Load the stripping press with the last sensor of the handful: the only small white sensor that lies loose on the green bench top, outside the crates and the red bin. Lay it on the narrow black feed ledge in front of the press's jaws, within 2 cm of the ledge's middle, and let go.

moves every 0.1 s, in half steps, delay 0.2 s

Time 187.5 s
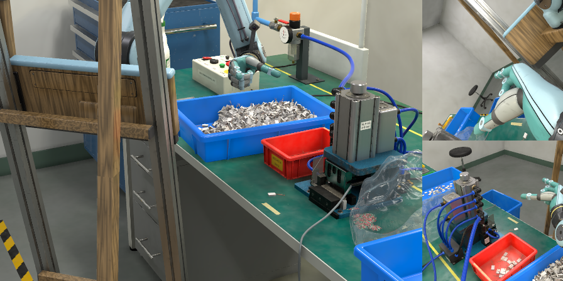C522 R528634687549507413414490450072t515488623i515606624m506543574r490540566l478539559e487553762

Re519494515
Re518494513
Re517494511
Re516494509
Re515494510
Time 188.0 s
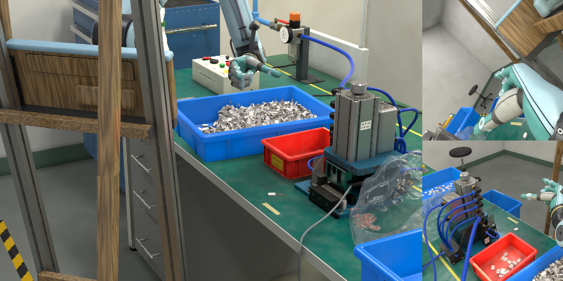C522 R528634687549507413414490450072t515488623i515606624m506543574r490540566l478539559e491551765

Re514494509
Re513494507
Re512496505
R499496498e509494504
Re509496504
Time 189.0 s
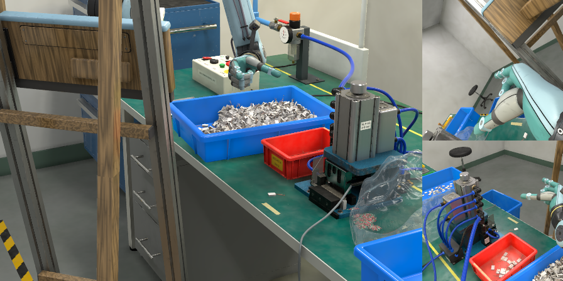C522 R528634687549507413414490451072t515488623i515606624m506543574r490540566l478539559e496550768

hold
hold
R497500495502494504500t500503501i500497501
R498504488504490507500t500506502i500494502
R497510481509482513500t500509501i500491501
R497516474511478517500t500510501i500490501
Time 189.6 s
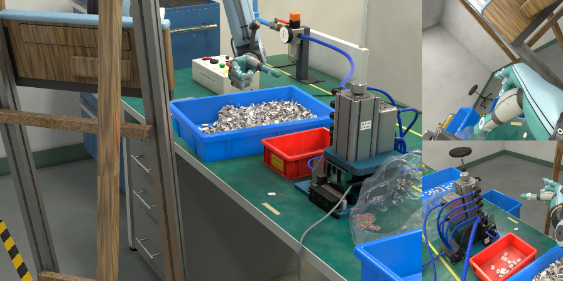C522 R529634686550508413414490450071t515488623i515605624m506543574r490540566l478539559e496550768

R499522469514472522500t500510499i500490498
R499528464515468524500t500509495i500491493
R498534462516464525500t500510489i500491488
R496538463517464527500t500510485i500491485
R496544463517464527500t501509487i501491489
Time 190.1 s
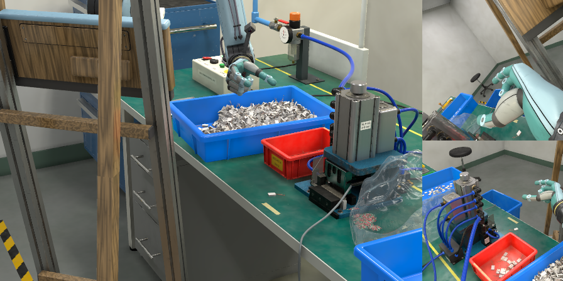C522 R529638682561521424425484435046t515504623i515587623m506543574r490540566l478539559e494549769

R497548465517464527500t501509493i501491495
R497552465517464527500t501509497i501491499
R497556465517464527500i500495500
R495560466517464527500t500503499i500496500
R494562464515466528500i500498500
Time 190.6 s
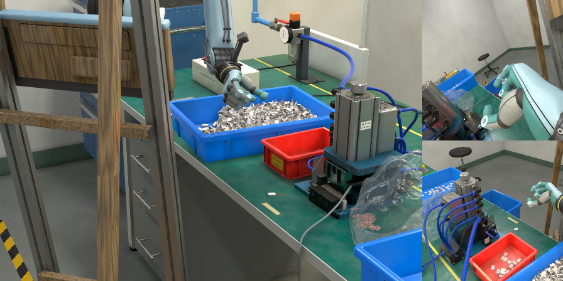C522 R530648676573539443446481418025t517519607i516573608m506543574r490540566l478539559e492555773

R494568464516466530500
R494572464516466530500t500503500
R494578464518464529500t500503499i501495498r500500499
R495584469518464529500t501500500i500499500
R495590469520464528500t501500500i500499500
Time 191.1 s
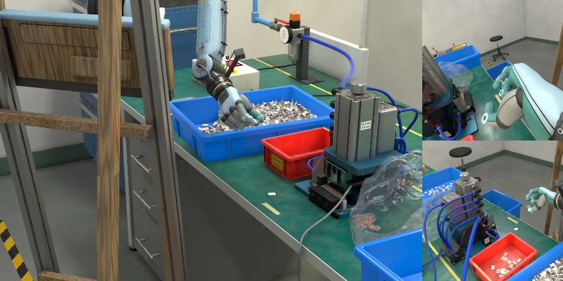C522 R530661669574558468473483405017t517523606i517568608m506543574r490540566l478539559e494571776

R494592472520464528500t500501501i499502501
R493588474519466526500i500501500r500500501
R492580477517470523500
R494564480512476518500
R496548484509482513500e532550458
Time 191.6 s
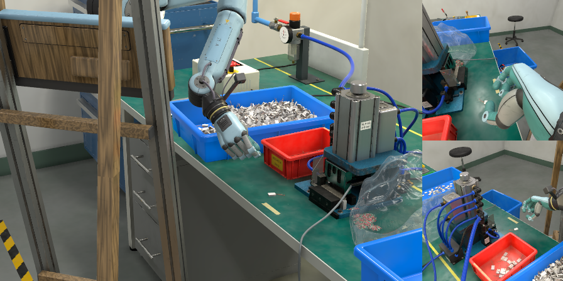C522 R529682663565576496503493400014t517526607i517567608m506543574r490540566l478539559e517585760

R497530490505488509500
hold
hold
hold
hold
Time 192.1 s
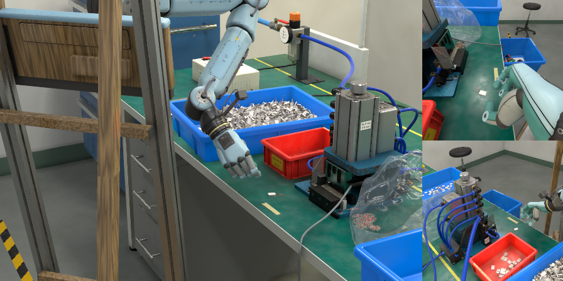C522 R528692661557582509515500401014t517527607i517567608m506543574r490540566l478539559e524595752

hold
hold
R497496499
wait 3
R518512495499500503500
R536526490500500504500
R547540486500500509500
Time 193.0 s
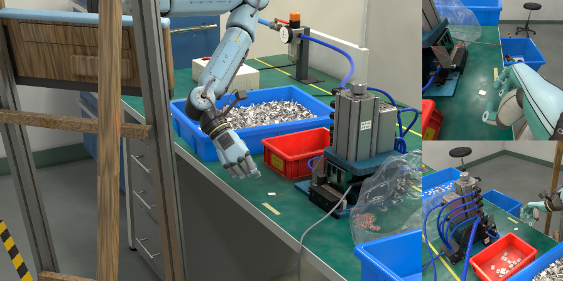C522 R528692661557582509516500401014t517527607i517567608m506543574r490540566l478539559e524595752

R548544483498500510500
R536540483497500511500
R524534485498500510500
R510520490
R504510495
